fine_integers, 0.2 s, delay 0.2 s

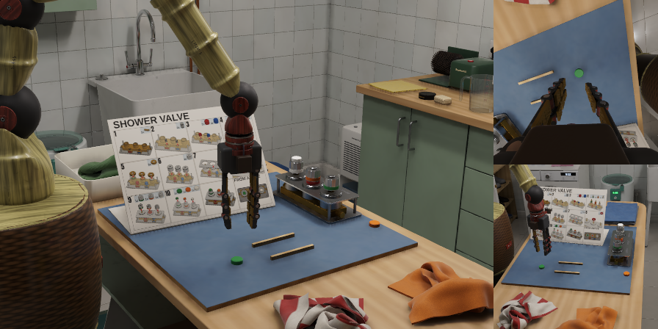R 493 -167 118, 1 1 -100, -98 18 -1, 43. Base. Camera -147 -1507 755, 42 85 -32, 90 -44 1
49286,-16665,11804,-20022,24048,-54,4329,0,0,0

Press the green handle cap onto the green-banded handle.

48234,-17732,6419,-20051,24189,-67,4330,-7,-2,-1
